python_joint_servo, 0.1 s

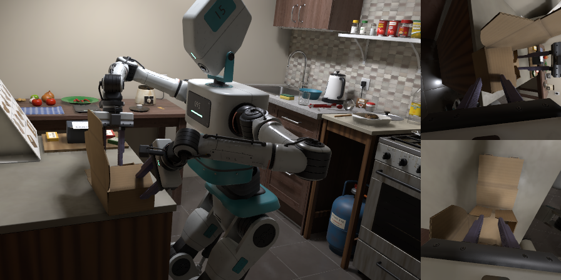R joints 109 18 -99 94 109 -71 161, 451 28 933, 5 25 -97, -100 -3 -6, 43. L joints 70 87 -67 117 126 -61 28, 405 240 936, 20 -70 -69, 4 -70 72, 54. Torso joints 280. Base. Camera 697 1237 1385, -43 -86 -28, -90 42 9
right.servo_j([1.898, 0.315, -1.731, 1.633, 1.904, -1.242, 2.811])
right.gripper.move(0.043)
left.servo_j([1.219, 1.525, -1.174, 2.043, 2.196, -1.066, 0.487])
left.gripper.move(0.054)
torso.move(0.280)
base.move(0.000, 0.000, 0.000)

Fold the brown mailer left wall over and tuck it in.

right.servo_j([1.886, 0.310, -1.740, 1.631, 1.903, -1.241, 2.807])
left.servo_j([1.223, 1.496, -1.178, 2.161, 1.954, -1.022, 0.695])
base.move(0.000, 0.000, -0.001)
